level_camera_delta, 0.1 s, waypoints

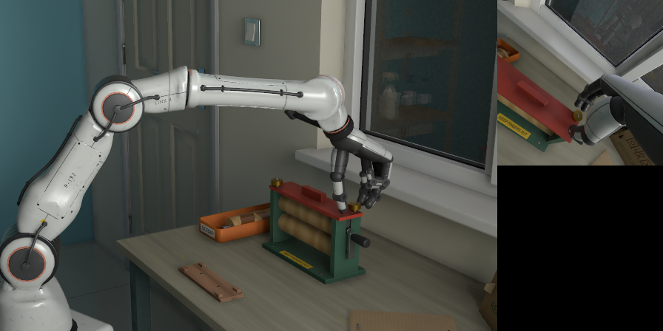R 244 541 1625, 0 100 0, 80 0 60, 47, tips 21 32 177, 33 101 178, 9 100 178, -14 57 94, -30 55 84. Base. Camera 1485, 0 27 96, 100 -1 0

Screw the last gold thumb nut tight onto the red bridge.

R511499524499501499501t500500500i500500500m500500500l500500500 B500500500
